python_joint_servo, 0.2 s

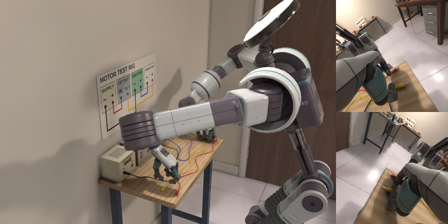R joints 112 53 -122 111 -72 80 52, 460 -275 -3, 0 -1 -100, -100 2 0, 0, tips 24 45 132, 28 71 133, 9 56 80. L joints 114 53 -119 116 -70 82 57, 450 248 43, 0 0 -100, 100 1 0, 13, tips 24 -35 133, 25 -83 136, 9 -54 93. Torso joints 463. Base. Camera -127 1365 931, 42 -82 -40, -89 -45 0
right.servo_j([1.954, 0.921, -2.124, 1.944, -1.264, 1.392, 0.914])
right.gripper.move(0.000)
right.move_thumb(0.024, 0.045, 0.132)
right.move_index(0.028, 0.071, 0.133)
right.move_middle(0.009, 0.056, 0.080)
left.servo_j([1.991, 0.927, -2.071, 2.027, -1.227, 1.432, 0.994])
left.gripper.move(0.013)
left.move_thumb(0.024, -0.035, 0.133)
left.move_index(0.025, -0.083, 0.136)
left.move_middle(0.009, -0.054, 0.093)
torso.move(0.463)
base.move(0.000, 0.000, 0.000)

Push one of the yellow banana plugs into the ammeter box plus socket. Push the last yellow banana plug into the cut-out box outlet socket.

right.servo_j([1.950, 0.920, -2.124, 1.939, -1.267, 1.388, 0.908])
right.move_thumb(0.025, 0.051, 0.129)
right.move_index(0.028, 0.066, 0.132)
right.move_middle(0.009, 0.056, 0.079)
left.servo_j([1.984, 0.936, -2.074, 2.047, -1.236, 1.426, 1.007])
left.gripper.move(0.012)
left.move_index(0.025, -0.082, 0.136)
